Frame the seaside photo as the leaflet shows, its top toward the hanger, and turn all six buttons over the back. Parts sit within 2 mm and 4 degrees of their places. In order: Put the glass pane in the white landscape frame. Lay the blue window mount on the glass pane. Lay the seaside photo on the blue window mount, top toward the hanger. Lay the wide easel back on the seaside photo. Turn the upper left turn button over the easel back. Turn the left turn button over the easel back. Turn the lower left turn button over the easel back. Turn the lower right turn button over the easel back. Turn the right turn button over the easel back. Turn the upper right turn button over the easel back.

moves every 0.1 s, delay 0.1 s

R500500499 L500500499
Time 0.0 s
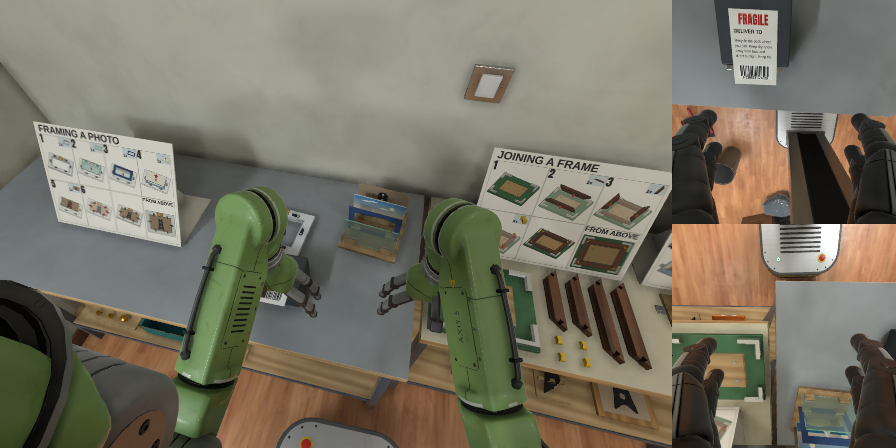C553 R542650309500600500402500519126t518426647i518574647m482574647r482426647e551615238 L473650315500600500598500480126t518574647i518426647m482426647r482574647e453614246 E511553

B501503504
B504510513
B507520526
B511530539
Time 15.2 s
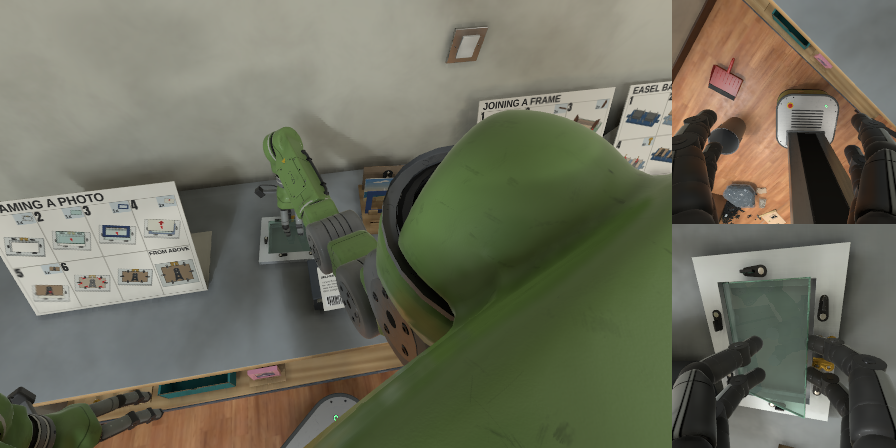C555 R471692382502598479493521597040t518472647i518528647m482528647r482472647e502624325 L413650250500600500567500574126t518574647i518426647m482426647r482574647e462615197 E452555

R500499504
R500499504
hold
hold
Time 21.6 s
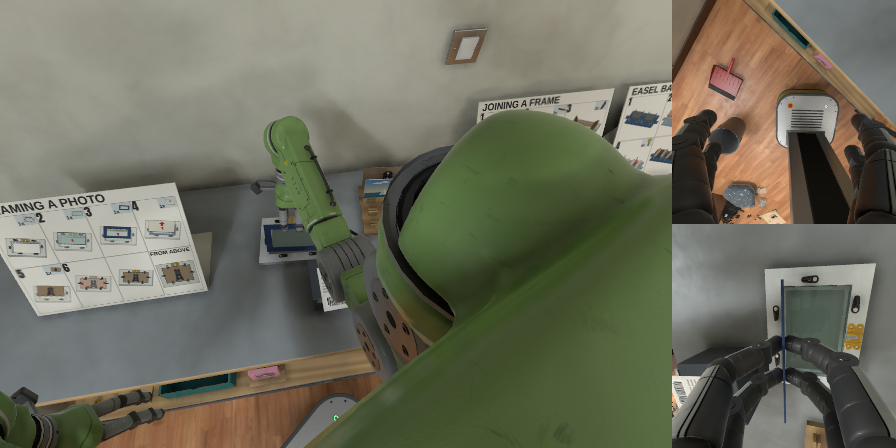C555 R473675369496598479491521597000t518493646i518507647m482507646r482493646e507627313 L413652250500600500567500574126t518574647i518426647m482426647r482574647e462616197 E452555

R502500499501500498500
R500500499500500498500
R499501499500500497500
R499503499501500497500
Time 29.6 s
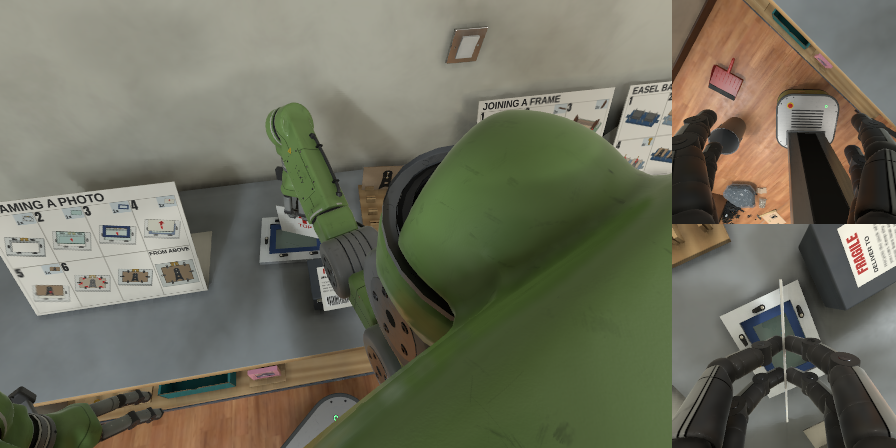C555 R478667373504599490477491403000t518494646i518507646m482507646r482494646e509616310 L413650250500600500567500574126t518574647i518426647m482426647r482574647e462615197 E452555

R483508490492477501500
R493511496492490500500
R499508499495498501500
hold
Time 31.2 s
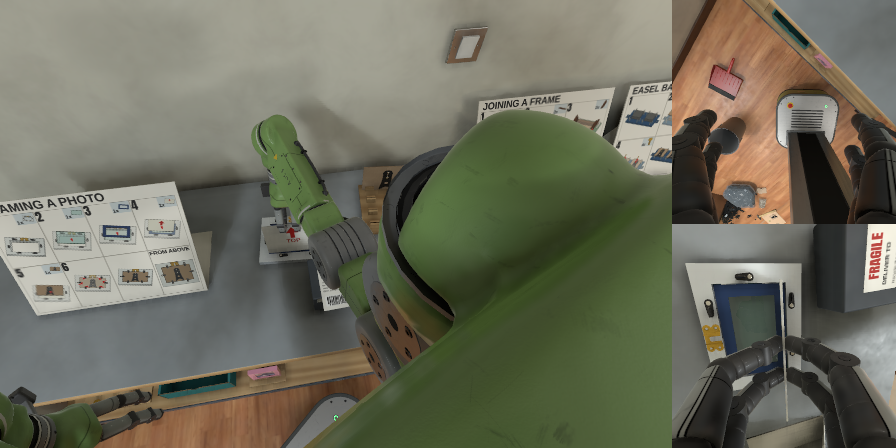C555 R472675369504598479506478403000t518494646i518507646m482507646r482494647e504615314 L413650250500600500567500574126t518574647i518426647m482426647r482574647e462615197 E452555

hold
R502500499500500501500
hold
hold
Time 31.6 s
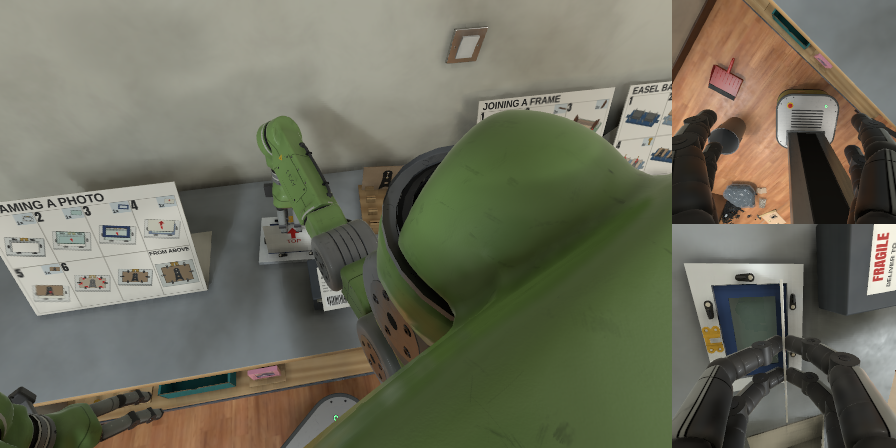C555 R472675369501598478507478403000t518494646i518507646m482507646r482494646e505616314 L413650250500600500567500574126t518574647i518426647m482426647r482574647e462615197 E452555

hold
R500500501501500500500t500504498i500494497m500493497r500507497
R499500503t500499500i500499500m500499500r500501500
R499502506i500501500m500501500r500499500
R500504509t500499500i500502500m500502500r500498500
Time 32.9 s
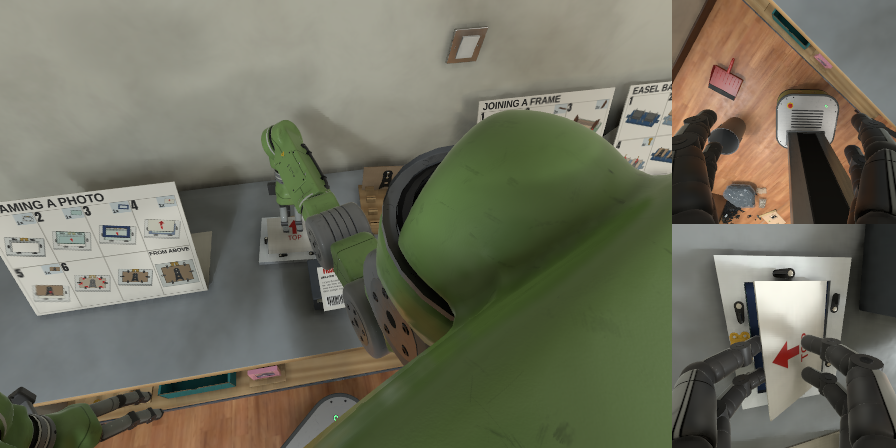C555 R472687381502598479507479402037t518473646i518526647m482527646r482474646e502617323 L413650250500600500567500574126t518574647i518426647m482426647r482574647e462615197 E452555

R500511500
R500508499i500501500m500501500
R500503500
R500500502
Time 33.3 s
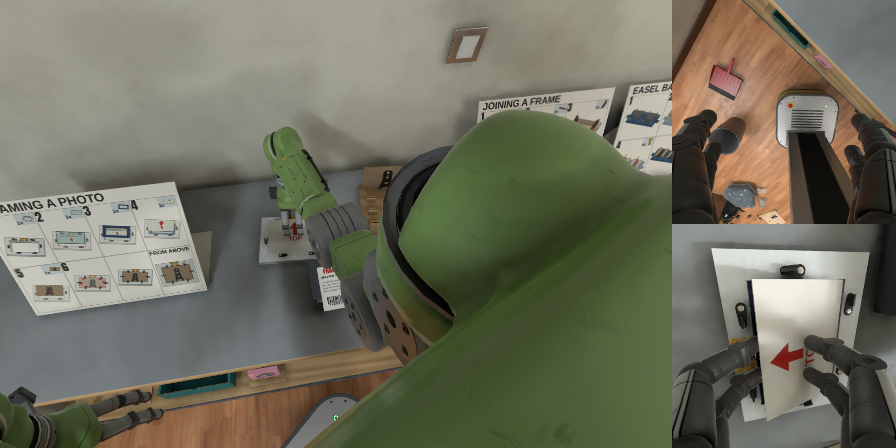C555 R472692381501598479507479402039t518472646i518528647m482528646r482472647e502618324 L413650250500600500567500574126t518574647i518426647m482426647r482574647e462615197 E452555

R500499504
R500499504
R500499504
R500499503
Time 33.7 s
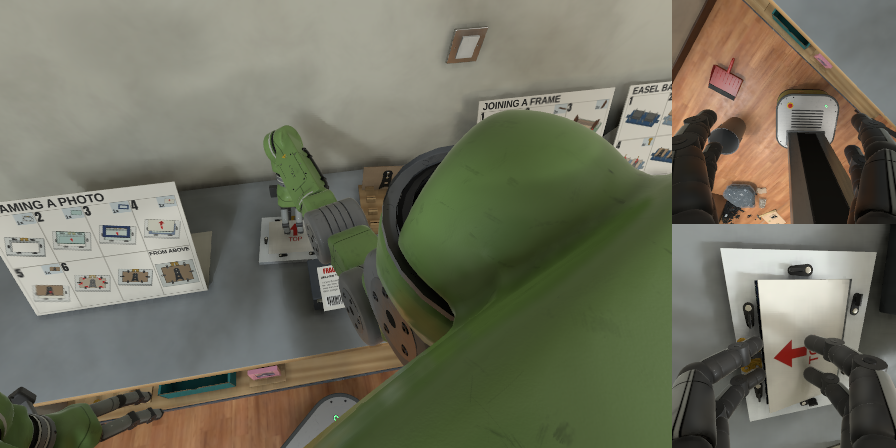C555 R471692383502598479507479402040t518472646i518528647m482528646r482472647e502618326 L413650250500600500567500574126t518574647i518426647m482426647r482574647e462615197 E452555

hold
hold
hold
R506495502t500505500i500495500m500495500r500505500
R513491506501500500500t500510500m500490500
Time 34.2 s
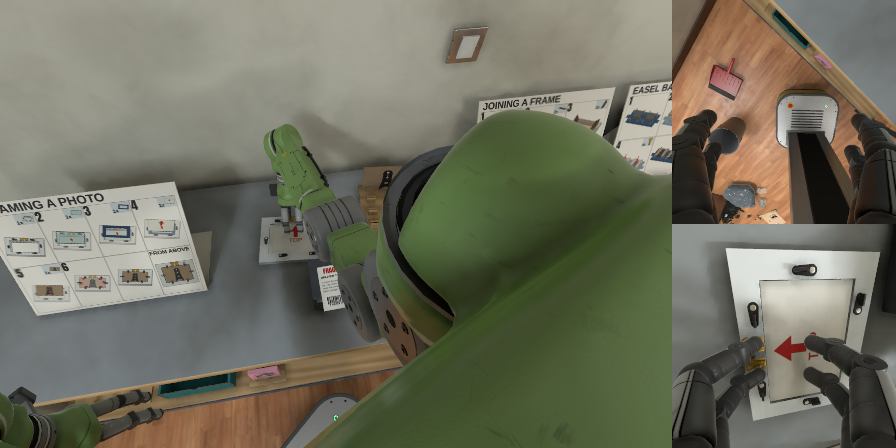C555 R471692384501598480507480402040t518472646i518528647m482528646r482472647e501617327 L413650250500600500567500574126t518574647i518426647m482426647r482574647e462615197 E452555

R524484511503500500500t500505500i500495500r500505500
R533478516504500500500t500505500i500495500m500496500r500505500
R538475519504501500500i500495500m500497500r500505500
R539474520504501500500i500497499r500503499
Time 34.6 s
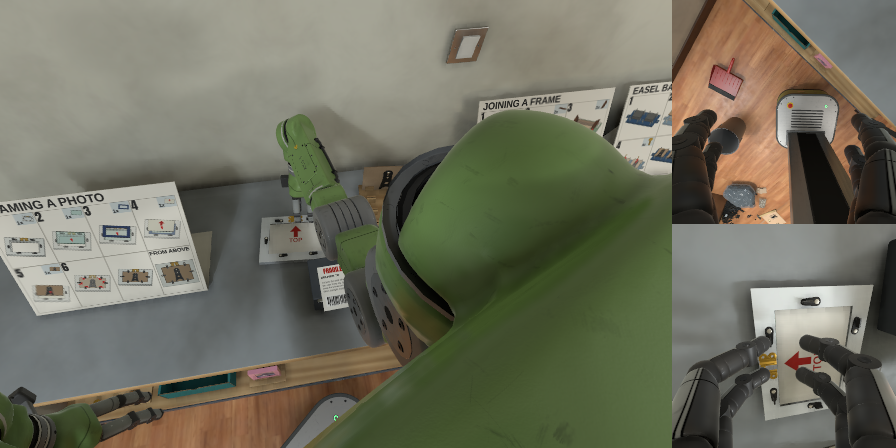C555 R479687388501598483507483402028t518479646i518523647m482520646r482477647e506616327 L413651250500600500567500574126t518574647i518426647m482426647r482574647e462615197 E452555

R539474520505500500500t500505499i500492498m500491498r500508498
R540474520505500500500t500501500i500498500m500499500r500502500
R540475520504500500500t500504499i500494499m500495499r500506499
R540476521504500500500t500498501i500502501m500504501r500498501
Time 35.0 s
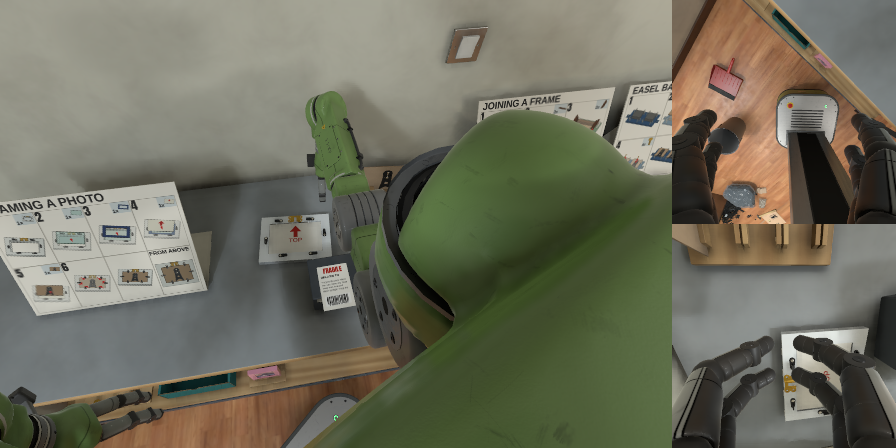C555 R498674399500600490506490401016t518484646i518516646m482514645r482484646e514613329 L413650250500600500567500574126t518574647i518426647m482426647r482574647e462615197 E452555

R542481521504501499500
R544486522504501499500
R545493522503500500500t500499500
R545498523503500500500
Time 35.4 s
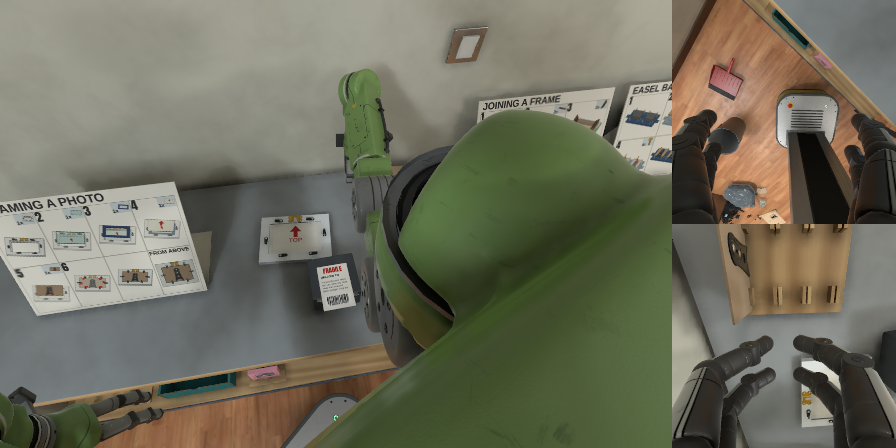C555 R517666409500600496505496400019t518482647i518517646m482517646r482483646e521608334 L413650250500600500567500574126t518574647i518426647m482426647r482574647e462615197 E452555

R543501523
R539502520502500500500
R530500515
R519499509502500499500
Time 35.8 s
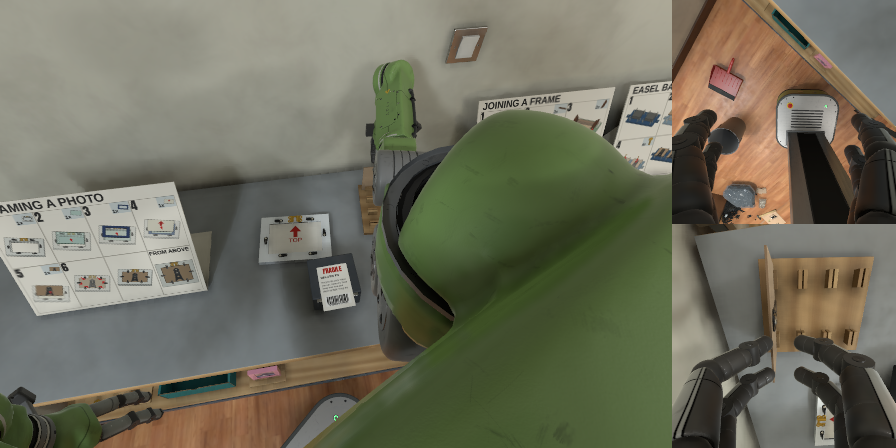C555 R536667419500600498505498400020t518482647i518518646m482518646r482482646e530601343 L413650250500600500567500574126t518574647i518426647m482426647r482574647e462615197 E452555

R508499503
hold
R499499498501500500500
hold
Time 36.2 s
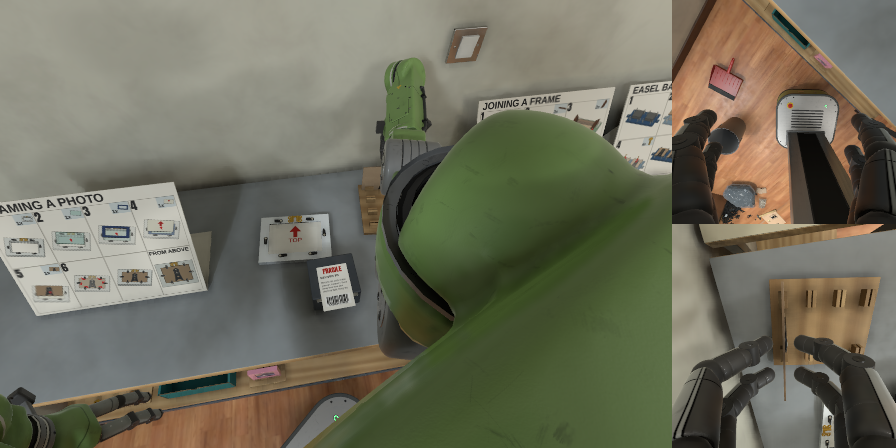C555 R541667422500600500505499400020t518482647i518518646m482518646r482482646e532599345 L413650250500600500567500574126t518574647i518426647m482426647r482574647e462615197 E452555

R500500499t500503500i500498500m500498500r500503500
R500505499t500505500i500495500m500496500r500505500
R500511498500501500500t500505500
R500514498t500505500i500495500m500496500r500505500
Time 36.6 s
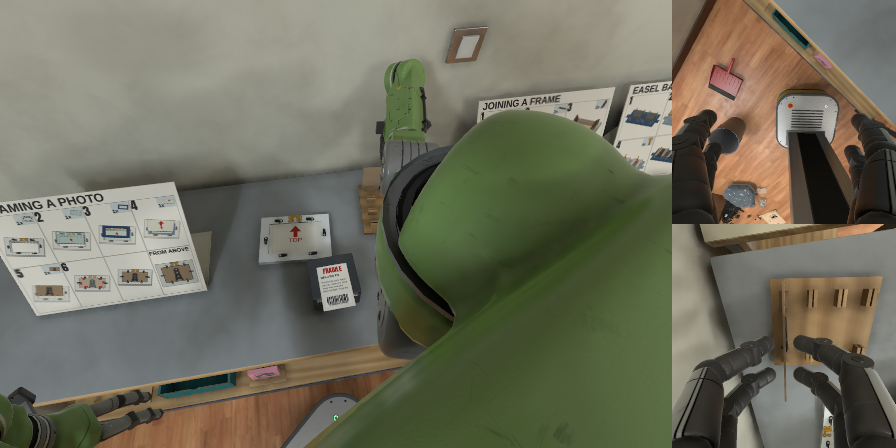C555 R541668422500600500505500400016t518484647i518516646m482517646r482484647e532600345 L413650250500600500567500574126t518574647i518426647m482426647r482574647e462615197 E452555

R500513499t500505500i500495500m500496500r500505500
R500507499t500505500i500495500m500496500r500505500
Rt500505500i500495500m500496500r500505500
Rt500505500i500495500m500495500r500505500
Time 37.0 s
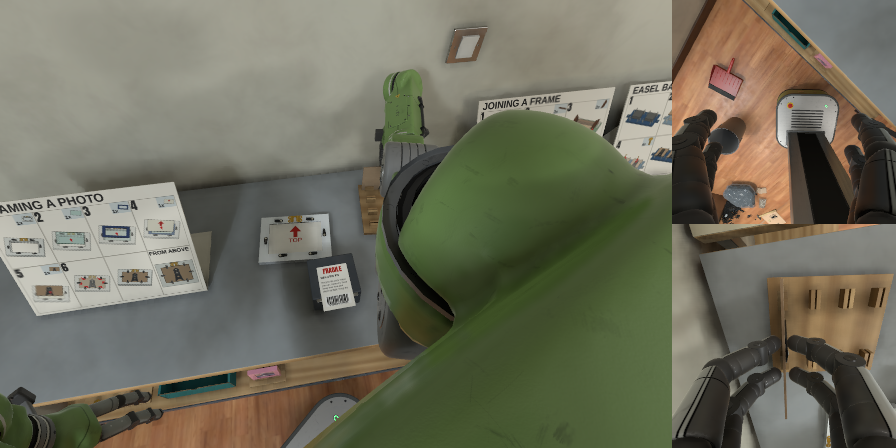C555 R541674422500600500505500400004t518491647i518510647m482512646r482490647e532601346 L413650250500600500567500574126t518574647i518426647m482426647r482574647e462615197 E452555

Rt500502500i500498500r500505500
R500498498t500500499i500500499m500495500
R500492498t500504498i500494497m500496498r500505498
R498484497t500508496i500488495m500491495r500509495
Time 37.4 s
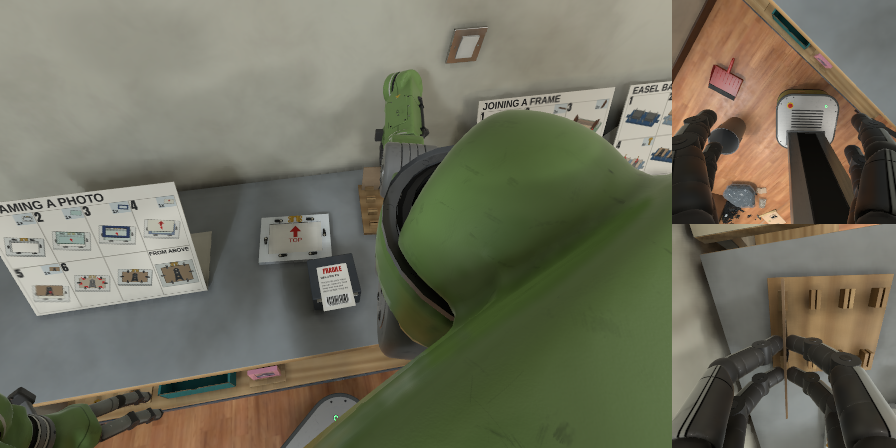C555 R541674422500600500505500400001t518493647i518509647m482509647r482493647e532602346 L413650250500600500567500574126t518574647i518426647m482426647r482574647e462615197 E452555

R489477490t500511495i500485493m500487493r500514492
R478476481499500501500t500510496r500513493
R468485473498499501500i500486494
R461495468497499501500r500512494
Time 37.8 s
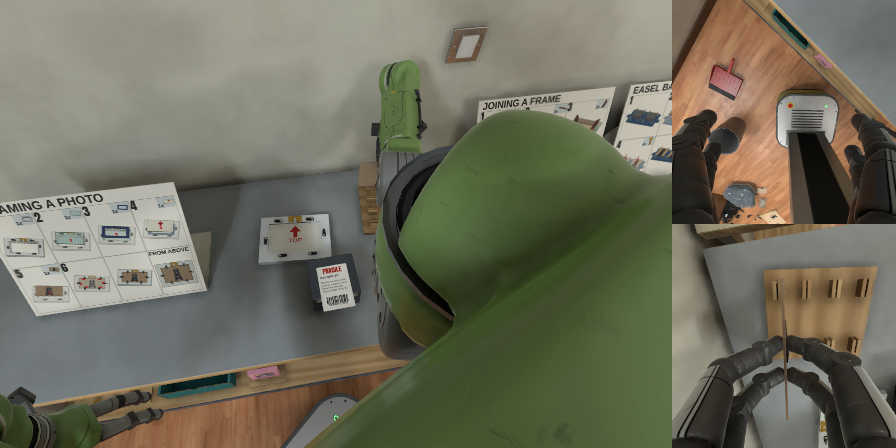C555 R537667419500600500505500400000t518494646i518508646m482508646r482494646e530603340 L413650249500600500567500574126t518574647i518426647m482426647r482574647e462615197 E452555

R457501466
R457501466497499501500
R458501466496499501500
R458501466496500501500
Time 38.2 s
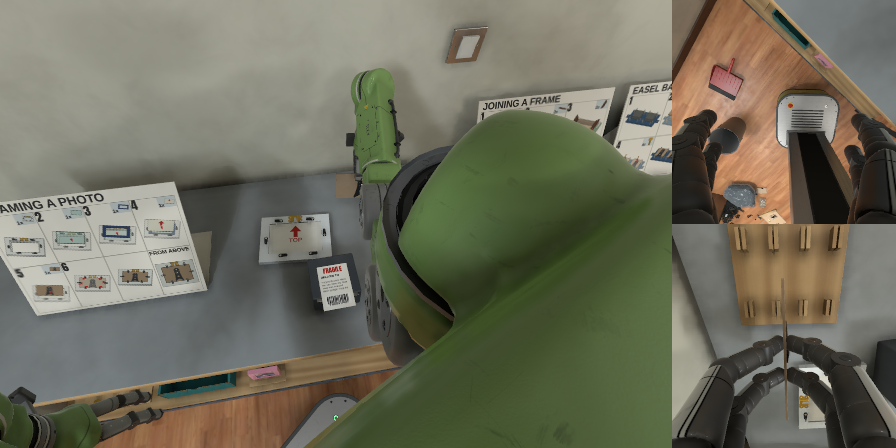C555 R518665404499600497506498400000t518494647i518508647m482508646r482495646e522610329 L413651250500600500567500574126t518574647i518426647m482426647r482574647e462615197 E452555

R458501466497500501500
R457501465497499501500
R457501465497499501500
R457501466497500501500
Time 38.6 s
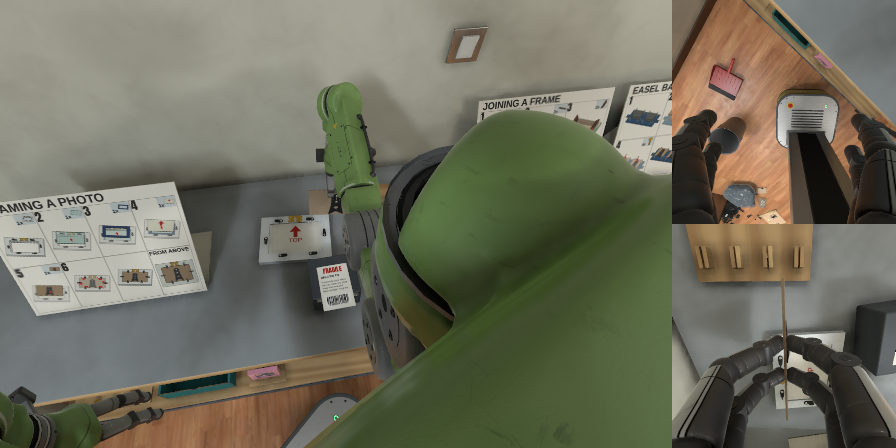C555 R499665390498600494507494400000t518494647i518508647m482508646r482495646e516615319 L413650250500600500567500574126t518574647i518426647m482426647r482574647e462615197 E452555

R457501466496500501500
R459501467496499502500
R465503472496499502500
R472506477495500501500
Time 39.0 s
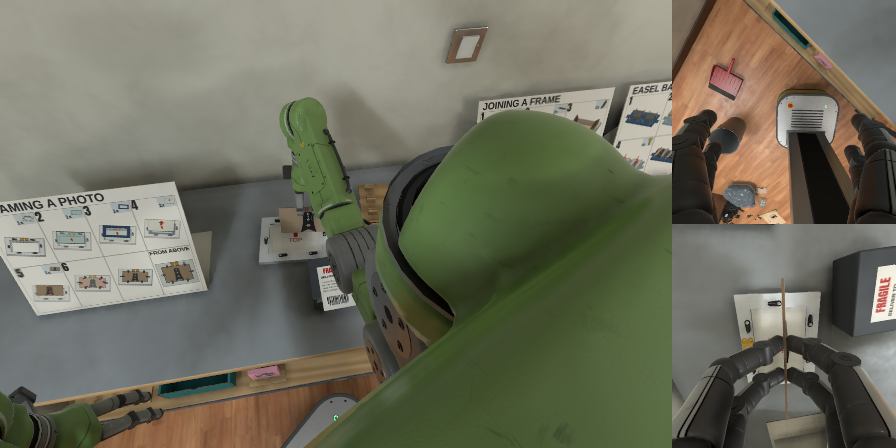C555 R481666376497599490508490401000t518494647i518508647m482508646r482495646e510617311 L413651250500600500567500574126t518574647i518426647m482426647r482574647e462615197 E452555

R484509487493500500500
R494512495492500500500
R499508499
hold
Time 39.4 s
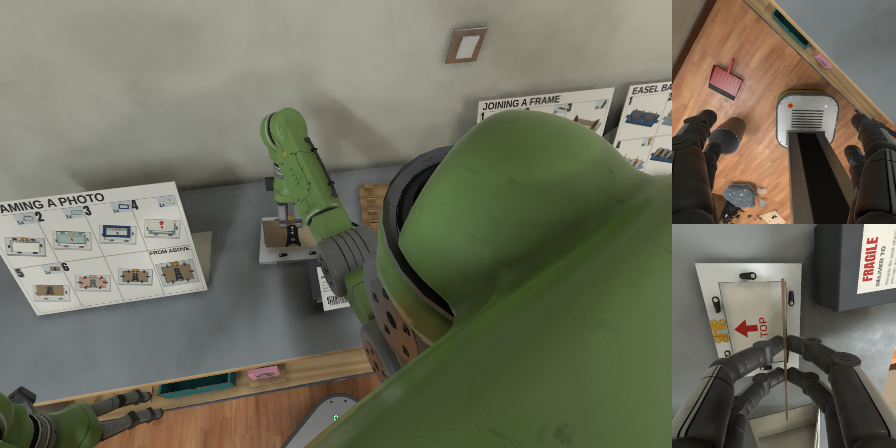C555 R473670369497598480508481402000t518494647i518508647m482508646r482495646e507617312 L413651250500600500567500574126t518574647i518426647m482426647r482574647e462615198 E452555

Re500480500
hold
hold
R500502500499500499500
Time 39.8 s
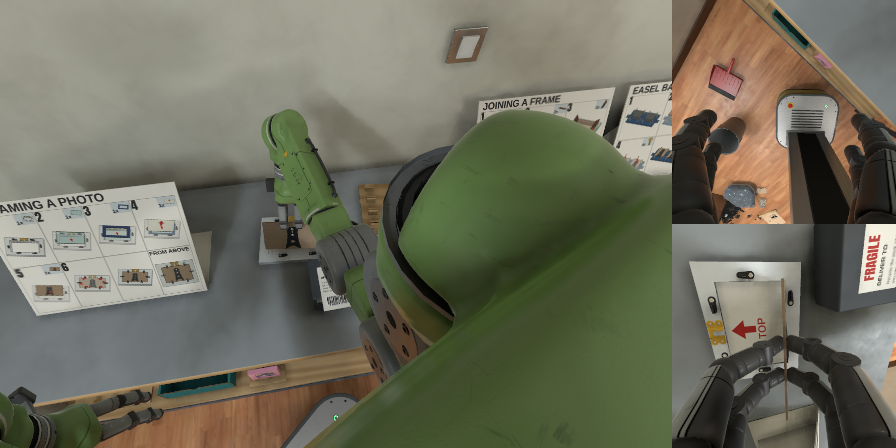C555 R473671369496598479508480402000t518494647i518508647m482508646r482495646e507618312 L413650250500600500567500574126t518574647i518426647m482426647r482574647e462615197 E452555

R501505501
R501505500
R501504499
R502502498
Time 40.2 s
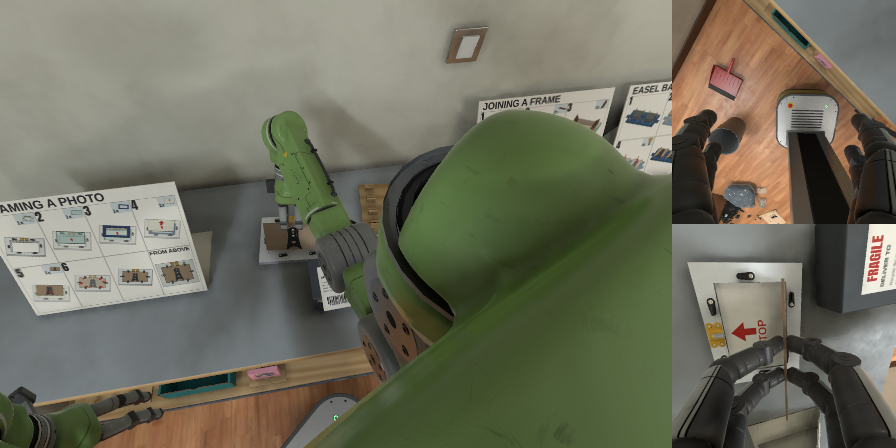C555 R473673370497598478508479403000t518494647i518508647m482508646r482495646e507618313 L413651250500600500567500574126t518574647i518426647m482426647r482574647e462615197 E452555

R503500499500500499500
R502500499500500498500
R500501499500500498500
R499501499500500497500
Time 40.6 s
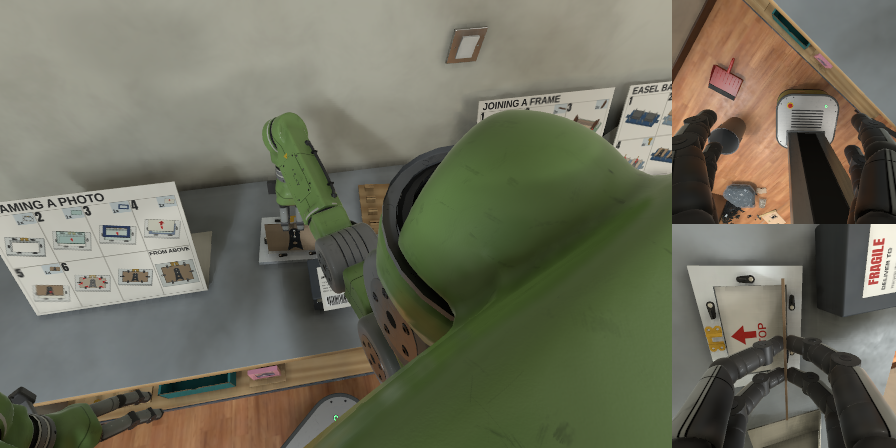C555 R474673370499598478507478403000t518494647i518508647m482508646r482495646e507618313 L413650250500600500567500574126t518574647i518426647m482426647r482574647e462615197 E452555

R499501499500500497500
R499501499
R499501499501500499500
hold
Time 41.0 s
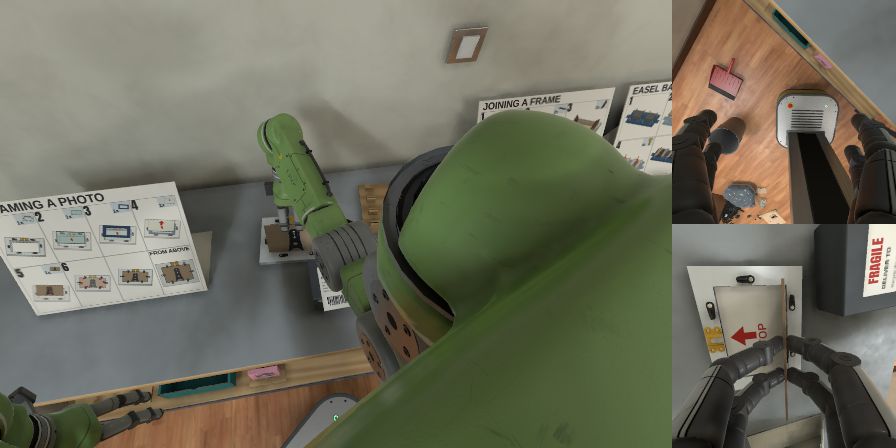C555 R473674370502598478507478403000t518494647i518508647m482508646r482495646e506618314 L413651250500600500567500574126t518574647i518426647m482426647r482574647e462615197 E452555

hold
hold
R500501501t500505498i500493497m500494497r500506497
R500503503501499501500t500501500i500499500m500499500r500501500
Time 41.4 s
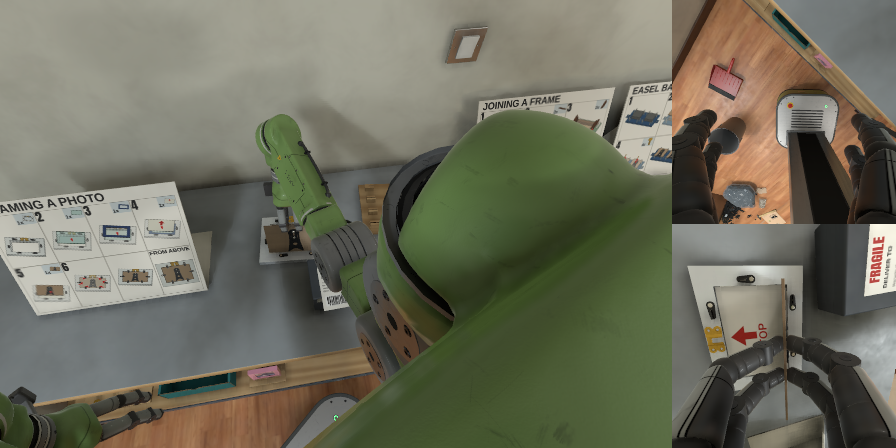C555 R473674370503598479506479403000t518494647i518508647m482508646r482494646e505618314 L413651250500600500567500574126t518574647i518426647m482426647r482574647e462615197 E452555

R500504506t500499500i500501500m500501500r500499500
R500506509500500501500t500498500i500502500m500501500r500498500
R500509512t500498500i500502500m500502500r500498500
R499510513t500498500i500503500m500503500r500497500
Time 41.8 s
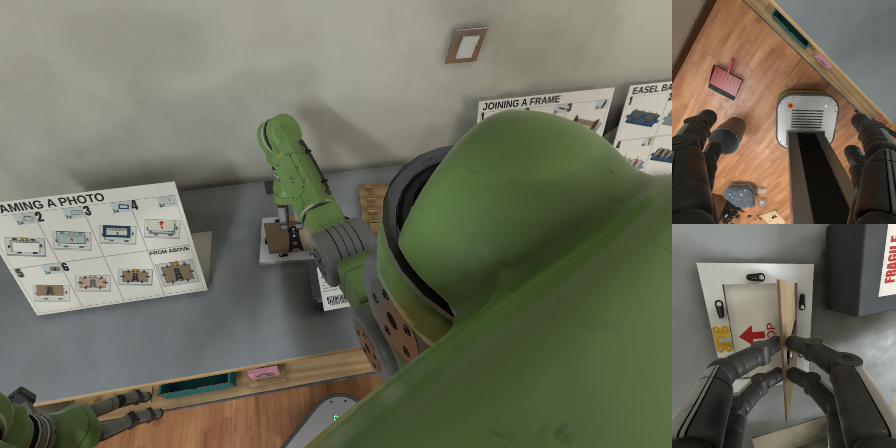C555 R472677374502598479507479403002t518492647i518510647m482510646r482492647e505618316 L413651250500600500567500574126t518574647i518426647m482426647r482574647e462615197 E452555

R499512513t500491499i500508500m500509500r500491500
R500513511t500486499i500513500m500514500r500486500
R500515509t500483500i500516500m500517500r500483500
R499516507t500488500m500511500r500487500
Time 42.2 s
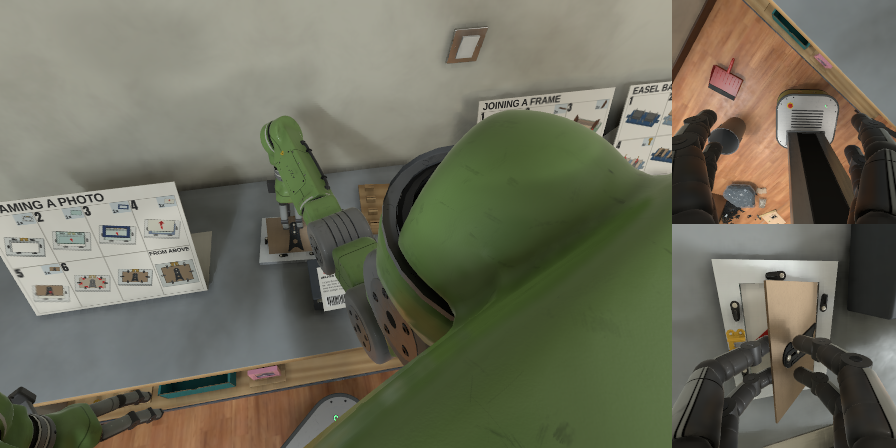C555 R472683379502598479507478403022t518481646i518519647m482520646r482482647e503618321 L413650250500600500567500574126t518574647i518426647m482426647r482574647e462615197 E452555

R500516505m500505500
R500514503
R500511500
R500508498
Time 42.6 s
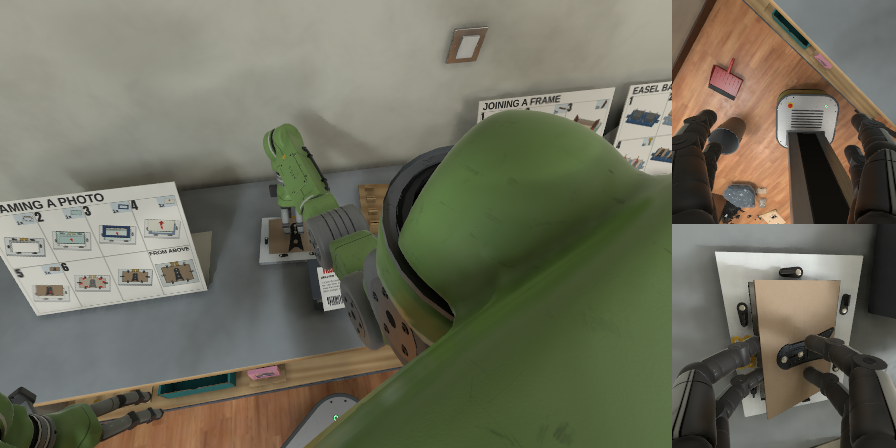C555 R472690381502598479507479403040t518472647i518528647m482528646r482472647e502620324 L413650250500600500567500574126t518574647i518426647m482426647r482574647e462615197 E452555

R500504500
R500500502
R500498503
R500499503
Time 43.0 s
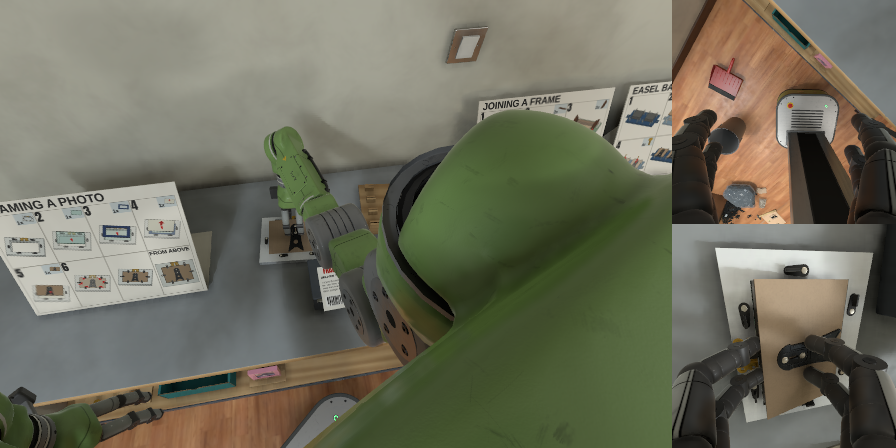C555 R472692382502598479507479402041t518472647i518528647m482528646r482472647e502620325 L413650250500600500567500574126t518574647i518426647m482426647r482574647e462615197 E452555

R500499504
R500498504501500500500
R500495501503500500500
R501492499506500501500
